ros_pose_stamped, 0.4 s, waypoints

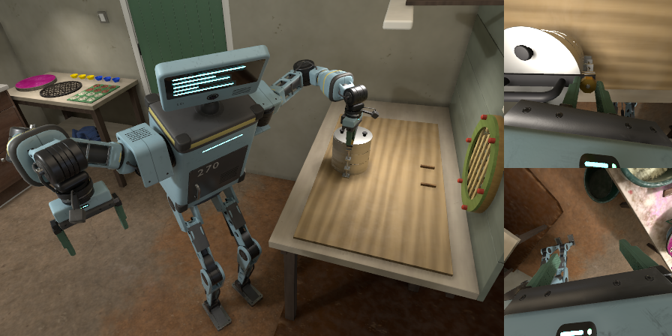R 379 -485 428, 0 0 -100, 0 -100 0, 110. L 291 547 207, 0 0 -100, 32 -95 0, 28. Base. Camera 1036 -499 973, -67 47 -58, 61 79 -7
right_pose: {position: {x: 0.3788, y: -0.4847, z: 0.4278}, orientation: {x: -1.000, y: 0.000, z: -0.001, w: 0.000}}
right_gripper: {position: 0.1100}
left_pose: {position: {x: 0.2906, y: 0.5466, z: 0.2069}, orientation: {x: -0.987, y: -0.161, z: -0.002, w: 0.000}}
left_gripper: {position: 0.0282}
base: {forward: 0.0000, left: 0.0000, turn_left: 0.000}

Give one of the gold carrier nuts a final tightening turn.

right_pose: {position: {x: 0.3787, y: -0.4846, z: 0.4281}, orientation: {x: -1.000, y: 0.000, z: 0.000, w: 0.000}}
left_pose: {position: {x: 0.2909, y: 0.5476, z: 0.2061}, orientation: {x: -0.988, y: -0.153, z: -0.002, w: 0.001}}
left_gripper: {position: 0.0401}
base: {forward: 0.0002, left: -0.0003, turn_left: 0.000}
